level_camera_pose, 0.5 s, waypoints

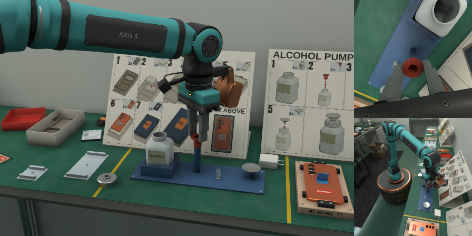R 46 405 876, 0 100 0, -52 0 85, 34. Camera 518, 0 38 92, 100 1 0
R511601469500600500448500585034

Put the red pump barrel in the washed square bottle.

R509572469500600500444500583029
